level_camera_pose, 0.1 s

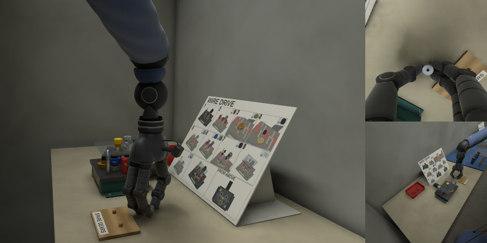R -71 301 693, 0 100 0, -54 0 -84, 19, tips 0 -20 177, 15 21 178, -15 21 178. Camera 323, 0 14 99, 100 -3 0
R482575423500600500446500416019t500500500i500500500m500500500

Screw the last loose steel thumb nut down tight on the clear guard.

R482575423500600500446500416002t500504499i500497499m500497499
